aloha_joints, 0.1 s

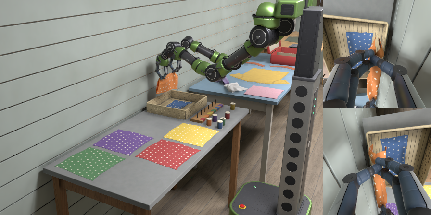R joints -12 44 71 -10 -68 -168, 787 -95 238, 14 0 -99, -99 1 -14, 0, tips 0 2 139, 12 4 142, -12 -3 145. L joints -12 44 71 -9 -67 -169, 787 95 237, 14 0 -99, 99 0 14, 0, tips 0 -7 140, 12 -14 143, -12 -4 146. Torso joints 645. Base. Camera -424 2135 897, 48 -81 -35, -86 -51 -1
[-0.205, 0.768, 1.232, -0.161, -1.175, -2.944, 0.00, 0.000, -0.007, 0.140, 0.012, -0.014, 0.143, -0.012, -0.004, 0.146, -0.208, 0.768, 1.233, -0.170, -1.179, -2.932, 0.00, 0.000, 0.002, 0.139, 0.012, 0.004, 0.142, -0.012, -0.003, 0.145, 0.645, 0.000, 0.000, 0.000]

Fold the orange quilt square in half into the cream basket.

[-0.202, 0.778, 1.188, -0.161, -1.141, -2.941, 0.00, 0.000, -0.028, 0.123, 0.012, -0.001, 0.137, -0.012, 0.022, 0.130, -0.206, 0.779, 1.188, -0.171, -1.145, -2.927, 0.00, 0.000, 0.021, 0.126, 0.012, -0.010, 0.135, -0.012, -0.025, 0.131, 0.645, 0.000, 0.000, 0.000]
